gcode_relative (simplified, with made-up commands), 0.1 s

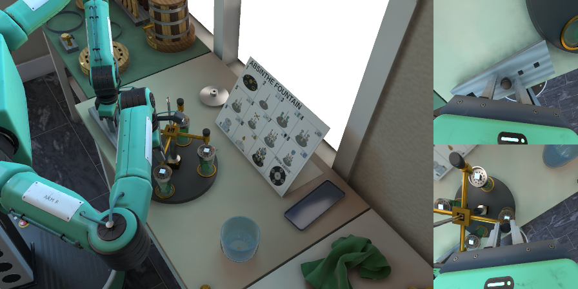R 485 -206 205, 20 -3 -98, -20 -98 -1, 22. L 387 103 49, 0 -1 -100, -40 -92 1, 40. Base. Camera 361 -1007 1174, 23 61 -76, 94 -33 1

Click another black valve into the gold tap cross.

T1 G91 G1 X-0.3 Y-0.1 Z0.1 A0.0 B0.0 C0.0 S10.5
T2 G91 G1 X-0.4 Y-0.1 Z0.2
